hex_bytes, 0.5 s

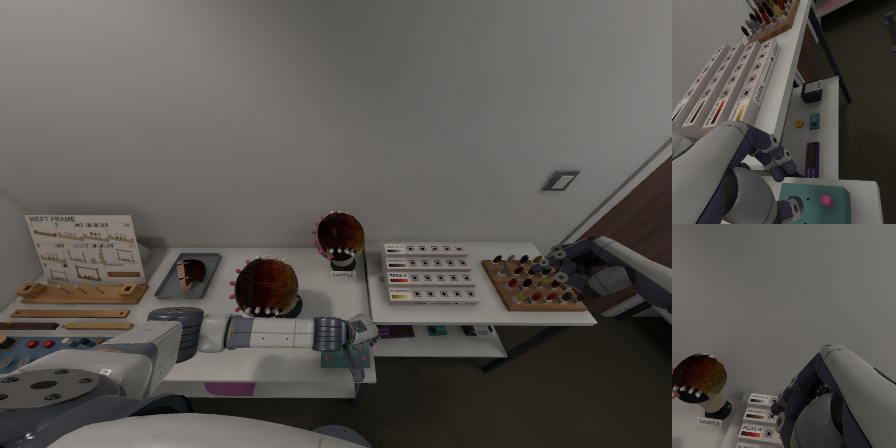R 367 336 231, -57 76 32, 18 -27 95, 0, tips 21 44 81, 18 48 125, 6 44 75, -10 40 66, -22 39 59. L 89 744 237, 7 100 -3, -85 4 -52, 22, tips 15 -28 125, 24 -65 125, 6 -65 125, -10 -40 66, -21 -39 60. Base. Head 13 44. Camera 858, 0 70 72, 100 0 0

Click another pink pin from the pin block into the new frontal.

800800800800800800FFF80080080080080080080080080080080080080080080087387EA9180378E83CC52800800800800800800800800800800800800800800800800800800800800
